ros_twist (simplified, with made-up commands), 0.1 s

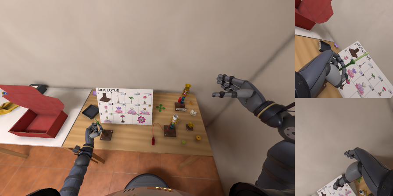R 438 -280 540, 54 82 -21, 83 -55 -1, 96, tips 15 -12 123, 21 106 124, 4 106 125, -13 107 122, -28 104 102. L 475 295 165, 76 -64 -5, -64 -77 5, 0, tips 18 -36 106, 19 -54 107, 7 -45 65, -10 -42 58, -22 -41 52. Base. Head -1 49. Camera 141 -2 825, 64 -2 -77, -2 -100 0

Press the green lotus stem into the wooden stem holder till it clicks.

right_twist: {linear: {x: 0.000, y: 0.000, z: 0.000}, angular: {x: 0.00, y: 0.00, z: 0.00}}
right_gripper: {position: 0.096}
right_thumb: {thumb_x: 0.000, thumb_y: 0.000, thumb_z: 0.000}
right_index: {index_x: 0.000, index_y: 0.000, index_z: 0.000}
right_middle: {middle_x: 0.000, middle_y: 0.000, middle_z: 0.000}
right_ring: {ring_x: 0.000, ring_y: 0.000, ring_z: 0.000}
right_little: {little_x: 0.000, little_y: 0.000, little_z: 0.000}
left_twist: {linear: {x: 0.000, y: -0.001, z: -0.076}, angular: {x: 0.00, y: 0.00, z: 0.00}}
left_gripper: {position: 0.000}
left_thumb: {thumb_x: 0.000, thumb_y: 0.000, thumb_z: 0.000}
left_index: {index_x: 0.000, index_y: 0.000, index_z: 0.000}
left_middle: {middle_x: 0.000, middle_y: 0.000, middle_z: 0.000}
left_ring: {ring_x: 0.000, ring_y: 0.000, ring_z: 0.000}
left_little: {little_x: 0.000, little_y: 0.000, little_z: 0.000}
cmd_vel: {linear: {x: 0.000, y: 0.000}, angular: {z: 0.00}}
head: {pan: 0.00, tilt: 0.00}
